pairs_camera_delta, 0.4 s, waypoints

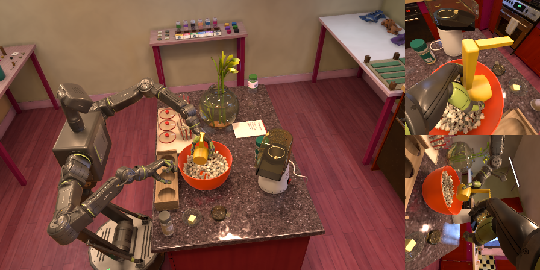R -140 183 1420, 76 52 39, 31 -81 50, 42, tips 15 19 124, 24 75 125, 6 76 125, -10 40 66, -21 39 59. L -8 97 1596, -20 97 15, -98 -20 -1, 67, tips 17 -6 125, 21 -88 126, 4 -89 125, -13 -90 121, -28 -85 109. Base. Camera 2267, -7 -74 -66

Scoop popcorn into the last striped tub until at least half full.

R: position x=+0 y=+2 z=+1 grip=+1 thumb thumb_x=+0 thumb_y=-1 thumb_z=+0 index index_x=+0 index_y=+0 index_z=+0 ring ring_x=+0 ring_y=+0 ring_z=+0 little little_x=+0 little_y=+0 little_z=+0 | L: position x=+0 y=+2 z=+1 rotation rx=+0.2 ry=+0.2 rz=-0.2 grip=-14 thumb thumb_x=+0 thumb_y=-31 thumb_z=-4 index index_x=+0 index_y=+17 index_z=+0 middle middle_x=+0 middle_y=+9 middle_z=-1 ring ring_x=+0 ring_y=+4 ring_z=+0 little little_x=+0 little_y=+0 little_z=+0 | base forward=+0 left=+0 turn_left=+0.0
